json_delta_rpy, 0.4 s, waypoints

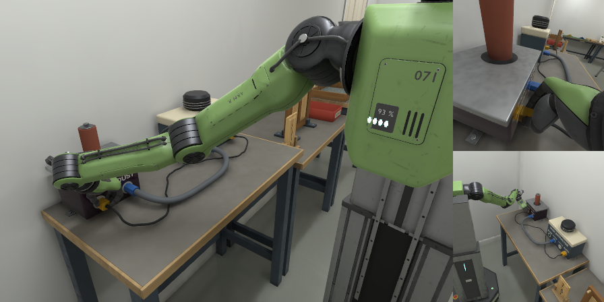R 364 -656 54, 9 -38 -92, -98 -19 -2, 19, tips 14 32 123, 16 67 125, 4 67 125, -13 60 121. Base. Camera 567 126 556, -60 -67 -43, -74 67 -1

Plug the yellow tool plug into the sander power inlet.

{"arm": {"position": {"x": 0.2, "y": 0.0, "z": -0.4}, "rotation": {"roll": 0.0, "pitch": -0.1, "yaw": -0.2}, "grip": 0.28, "thumb": {"thumb_x": -0.1, "thumb_y": -4.2, "thumb_z": -0.1}, "index": {"index_x": -1.1, "index_y": 4.2, "index_z": -0.2}, "middle": {"middle_x": -0.3, "middle_y": 4.4, "middle_z": 0.1}, "ring": {"ring_x": -0.1, "ring_y": 4.3, "ring_z": 0.2}}, "base": {"forward": 0.1, "left": 0.0, "turn_left": 0.0}}
